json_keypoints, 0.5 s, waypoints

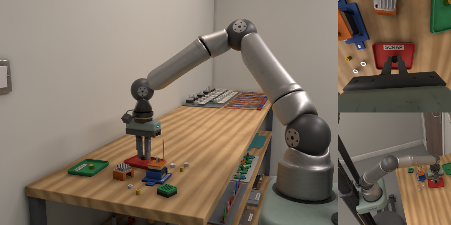R 550 -49 33, 0 0 -100, 100 -10 0, 17. Camera 59 998 414, 35 -92 -20, -93 -36 0
{"arm": {"points": [550.4, -49.1, 152.5, 531.9, -47.6, 32.5, 568.4, -51.2, 32.5]}}

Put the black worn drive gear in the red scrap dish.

{"arm": {"points": [550.1, -48.7, 140.3, 540.0, -47.9, 20.3, 559.9, -49.9, 20.3]}}
